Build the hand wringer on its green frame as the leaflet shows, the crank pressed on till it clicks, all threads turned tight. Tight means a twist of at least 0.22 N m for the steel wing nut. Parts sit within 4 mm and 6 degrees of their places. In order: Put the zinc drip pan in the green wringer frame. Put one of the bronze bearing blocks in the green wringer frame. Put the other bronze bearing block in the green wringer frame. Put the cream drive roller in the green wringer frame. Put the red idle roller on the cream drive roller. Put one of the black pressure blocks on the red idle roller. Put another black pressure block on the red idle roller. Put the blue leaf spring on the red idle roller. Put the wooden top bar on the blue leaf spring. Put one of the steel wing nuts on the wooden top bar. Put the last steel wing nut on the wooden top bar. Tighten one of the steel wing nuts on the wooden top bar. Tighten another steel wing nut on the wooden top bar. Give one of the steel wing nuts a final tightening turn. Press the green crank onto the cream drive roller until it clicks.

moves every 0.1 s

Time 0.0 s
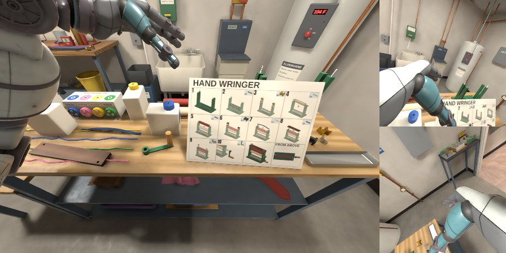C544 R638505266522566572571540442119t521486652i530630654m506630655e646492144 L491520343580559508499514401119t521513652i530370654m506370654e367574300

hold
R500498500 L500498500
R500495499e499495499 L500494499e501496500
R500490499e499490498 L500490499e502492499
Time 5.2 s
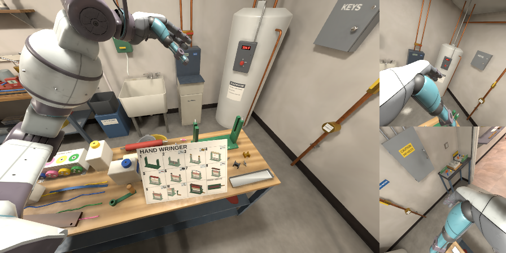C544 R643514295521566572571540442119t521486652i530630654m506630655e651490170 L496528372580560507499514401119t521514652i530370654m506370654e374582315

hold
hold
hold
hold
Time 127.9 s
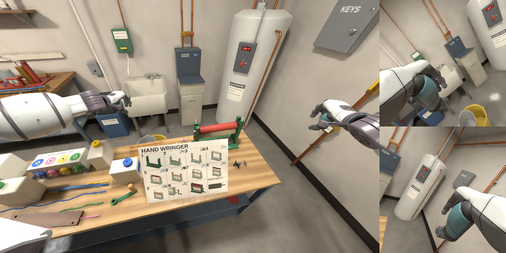C544 R641593359519588543535453581023t522528653i522589655m509554592e662594211 L401616413500593538500537407028t522466653i533418655m509418655e338553275

B500493511
B499488518
B498483524
B498479531
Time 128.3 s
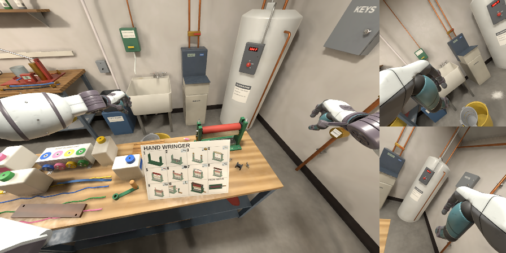C544 R641593359519588543535453581023t522528653i522589655m509554592e661594210 L401616413500593537500537407028t522466653i533418655m509418655e338553277

B499475537
B499472542
B498469546
B498466549
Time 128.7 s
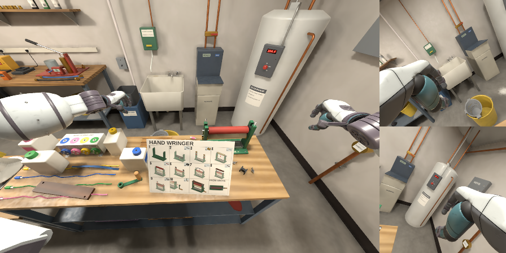C544 R641593359519588543535453581023t522528653i522589655m509554592e660594209 L401616412500593537500537407028t522466653i533418655m509418655e337553278

B498464552
B498463554
B499463555
B499463555
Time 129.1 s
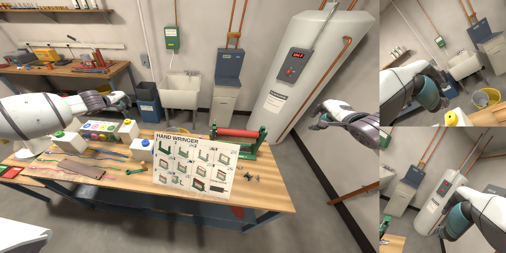C543 R641593359519588543535453581023t522528653i522589655m509554592e660594209 L401615413500593538500538407028t522466653i533418655m509418655e337553279

B498464554
B498465553
B499466550
B499469546
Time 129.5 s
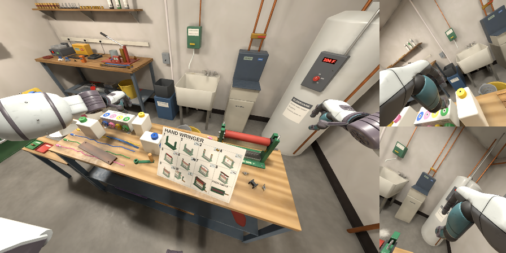C543 R641593359519588543535453581023t522528653i522589655m509554592e660594210 L401615413500593538500538407028t522466653i533418655m509418655e337553278

B498472541
B498476536
B499479531
B499484525
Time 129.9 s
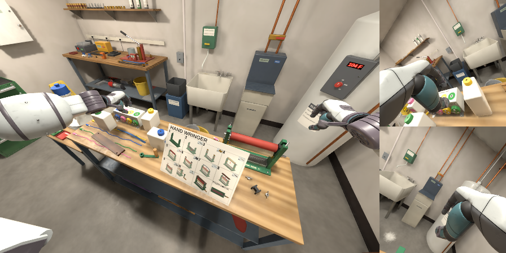C543 R641593359519588543535453581023t522528653i522589655m509554592e661594210 L401615413500593538500538407028t522466653i533418655m509418655e337553276

B499488518
B499493510
hold
hold
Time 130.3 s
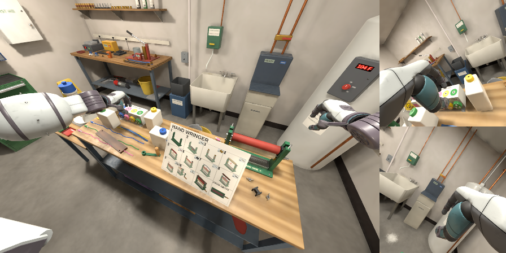C543 R641593359519588543535453581023t522528653i522589655m509554592e661594212 L401616413500593538500538407028t522466653i533418655m509418655e337553274

hold
hold
hold
hold
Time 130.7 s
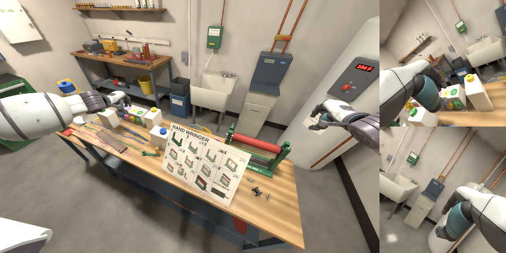C544 R641593359519588543535453581023t522528653i522589655m509554592e662594211 L401616413500593537500537407028t522466653i533418655m509418655e338553274

R491507493497497498500t499497500i499502500
R479515486495494496500t500494500i499506500
R470521480493491494500i499505500
R466525477491490493500
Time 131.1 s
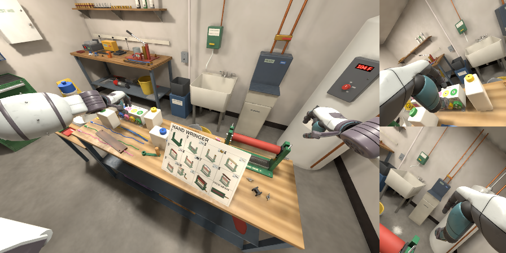C544 R632600352522590538524458588031t522523653i522594655m509554593e663592208 L401616413500593537500537407028t522466653i533418655m509418655e338553275

R466528477491490493500
R467531478491489493500t500499500
R468534479491489494500
R469536480491490494500
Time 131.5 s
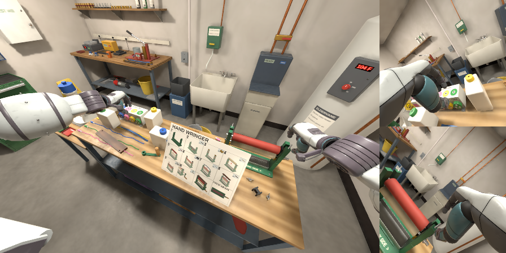C544 R617615342527592529505468595032t522522653i521594655m509554593e664589204 L401616413500593537500537407028t522466653i533418655m509418655e338553274

R471538480492491494500e498503499
R473538481492491494500
R475539480493491494500
R476540479493491494500
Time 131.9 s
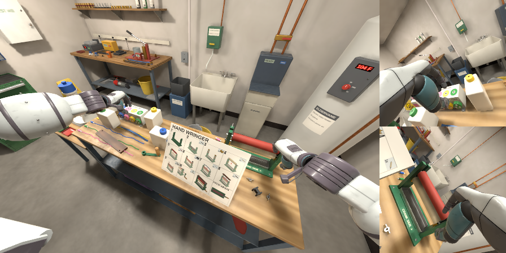C544 R606632333533592523490479597032t522522653i521594655m509554593e662592203 L401616413500593537500537407028t522466653i533418655m509418655e338553274

R477541479493492494500
R477540479493492495500
R477540477494492495500
R477540476494493495500
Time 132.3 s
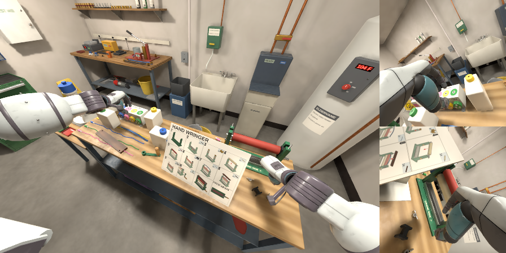C544 R596650323538590519477489597032t522522653i521594655m509554593e659599201 L401616413500593537500537407028t522466653i533418655m509418655e338553274

R477538475494493494500
R478535476495493494500
R481528479496494496500
R486520484496496497500
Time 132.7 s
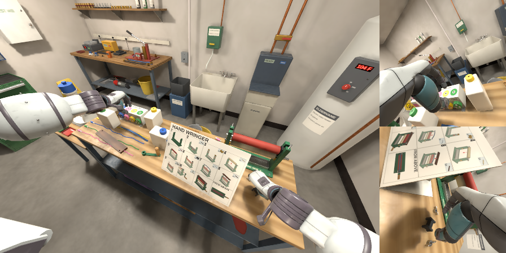C543 R588663313544588517467498594032t522522653i521594655m509554593e654607198 L401616413500593537500537407028t522466653i533418655m509418655e338553275

R493511491
hold
R500500500
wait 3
R500500501
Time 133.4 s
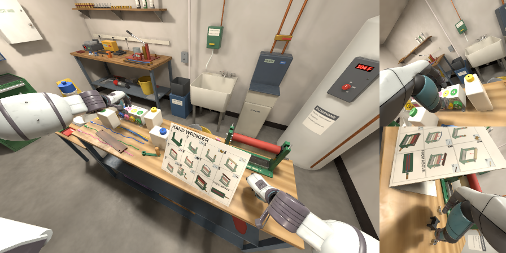C544 R587665312544588516466500594032t522522653i521594655m509554593e653608197 L401616413500593537500537407028t522466653i533418655m509418655e338553275

R500500502
hold
hold
hold
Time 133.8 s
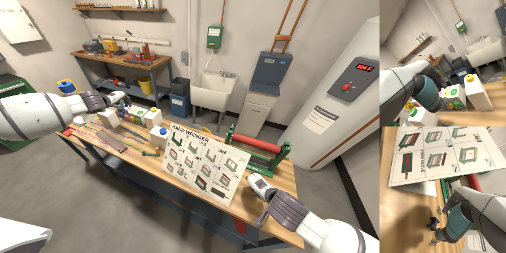C544 R587665312544588516466500594032t522522653i521594655m509554593e652609197 L401616413500593537500537407028t522466653i533418655m509418655e338553274

R503510500
R506519501e500499498
R506519502
R505515503t500502500i500498500
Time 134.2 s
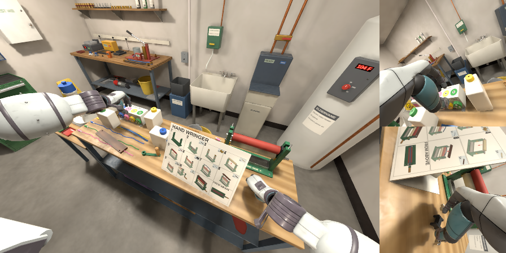C544 R589672313544588516466500594032t522522653i521594655m509554593e652609197 L401616413500593538500538407028t522466653i533418655m509418655e338553275

R504513501t500505500i501496500
R503510501t500507499i501493499m500500499
R502506501t499500500i500499500m500500501
Rt500501500i500499500m500500501
